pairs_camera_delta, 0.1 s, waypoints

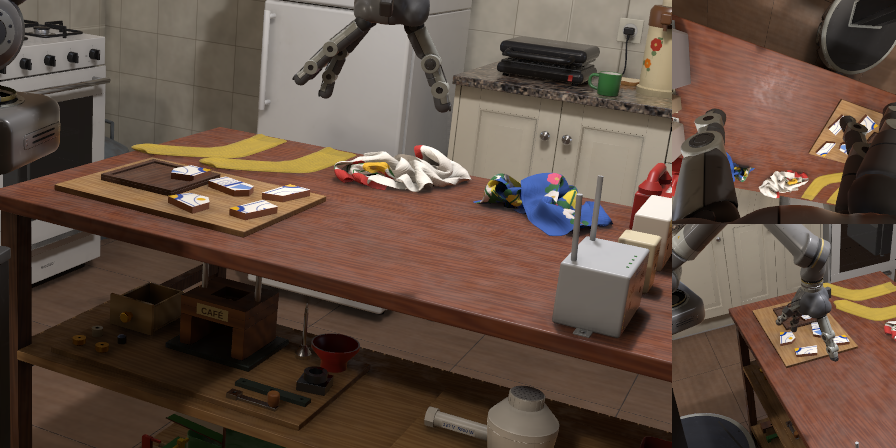R 73 -204 1600, -8 95 30, -98 -14 16, 152, tips 0 -93 176, 30 125 157, 0 90 178, -30 125 157. Camera 560, 8 -95 -30

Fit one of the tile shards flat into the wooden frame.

position x=-9 y=+0 z=+13 thumb thumb_x=+0 thumb_y=+0 thumb_z=+0 index index_x=+0 index_y=+0 index_z=+0 ring ring_x=+0 ring_y=+0 ring_z=+0
